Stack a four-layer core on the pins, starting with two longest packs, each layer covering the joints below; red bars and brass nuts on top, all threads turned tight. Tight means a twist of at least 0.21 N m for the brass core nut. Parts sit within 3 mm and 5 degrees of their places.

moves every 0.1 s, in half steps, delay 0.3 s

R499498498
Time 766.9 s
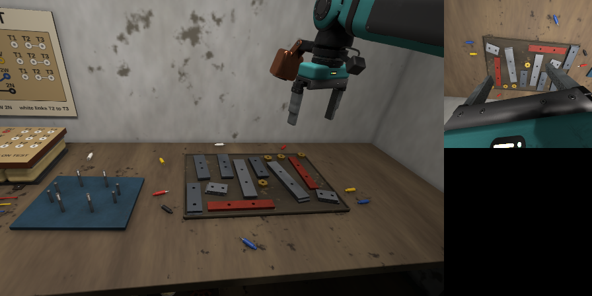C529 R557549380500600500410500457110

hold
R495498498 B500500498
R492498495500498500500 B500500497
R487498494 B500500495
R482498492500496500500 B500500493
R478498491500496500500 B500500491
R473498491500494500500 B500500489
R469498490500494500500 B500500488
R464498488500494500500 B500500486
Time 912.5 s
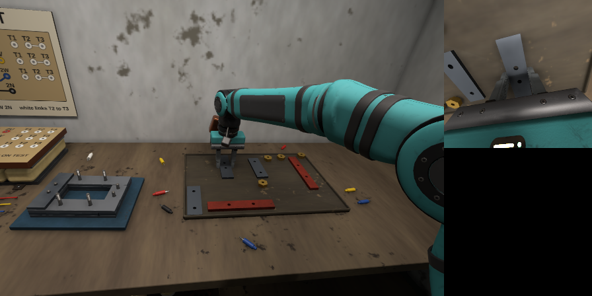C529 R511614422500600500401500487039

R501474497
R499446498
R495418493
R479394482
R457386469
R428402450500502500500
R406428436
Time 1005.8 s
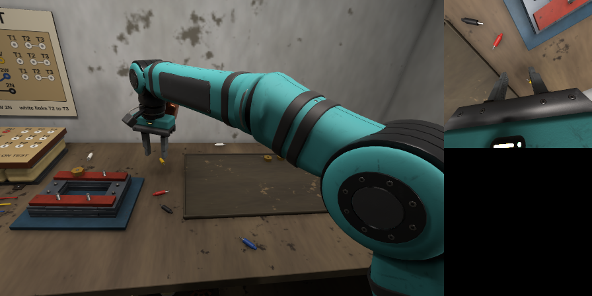C529 R459593402500600499402500521044

R619502540500448500491
R619500540500448500500
R621500539502450499500
R619502540501450497500
R619502540501448497500
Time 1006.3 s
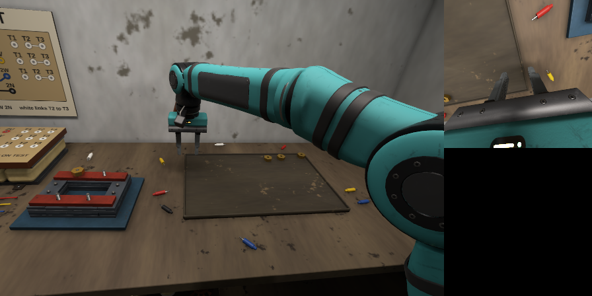C529 R482595410499600500401499485035

R619502540499448498500
R621500539500448500500
R621502539500448500500
R619502540500448500500
R619502540500448500500
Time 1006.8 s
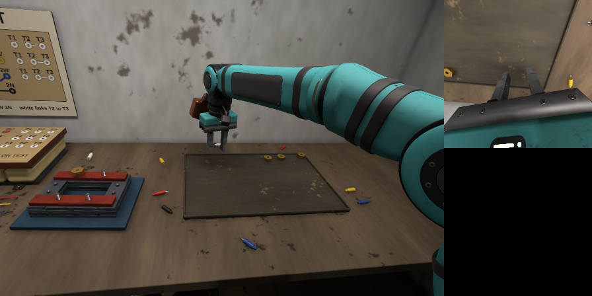C529 R504595418500600500412500452035

R619502542500448500500
R621502539502448499500
R619502540502448499500
R619502540502448499500
R619504540499448498500
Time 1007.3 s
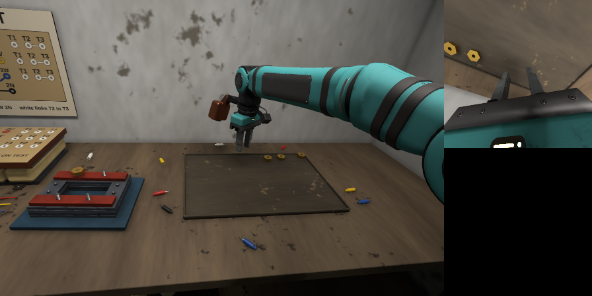C529 R527596426500600500434499425035

R619508542499448498500
R614518537499452498500
R602532533500456500500
R577538523500468500500
R548538514500480500500
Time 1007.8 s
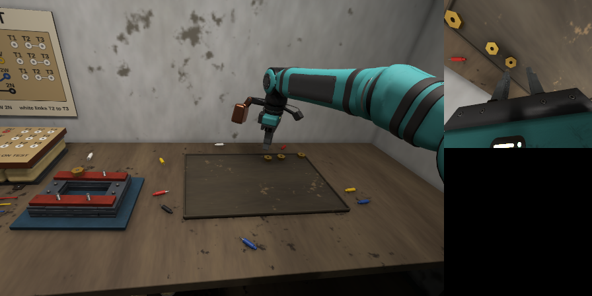C529 R550597435500600500464500407035

R524528506
R511514500502496499500
hold
hold
hold
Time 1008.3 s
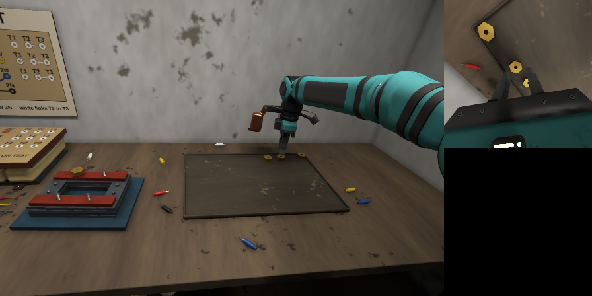C529 R564604440500600500485500401035

hold
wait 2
R502496499500500500509
hold
hold
R501498497
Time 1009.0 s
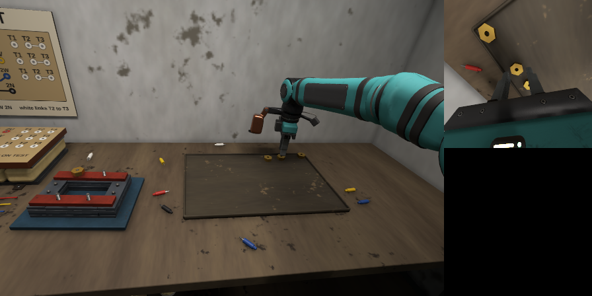C529 R565605440500600500485500401035

R501500497
R501506497
R502516499
R503528501
R503532503
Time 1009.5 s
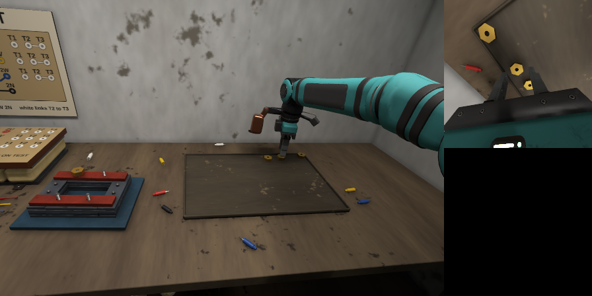C529 R565605440500600500485500401044

R503528503
R503518501
hold
hold
hold
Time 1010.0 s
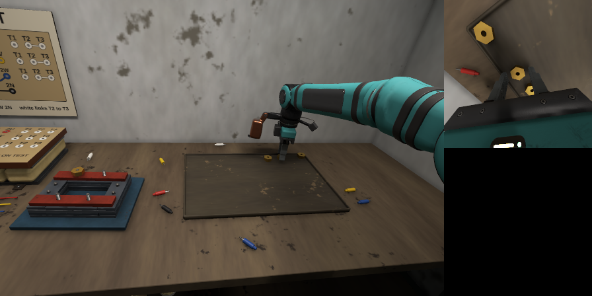C529 R565611440500600500485500401044

R502498499500500500460
R502498499500500500460
R502498499500500500460
R501496497500500500490
R501490497500500500490
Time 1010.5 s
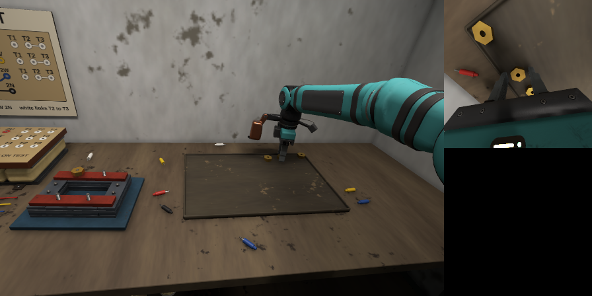C529 R565612441500600500485500401031

R501480497500500500490
R499456498500498500500
R497424497
R481398490500492500500
R456386480500482500500
R424398466500470500500
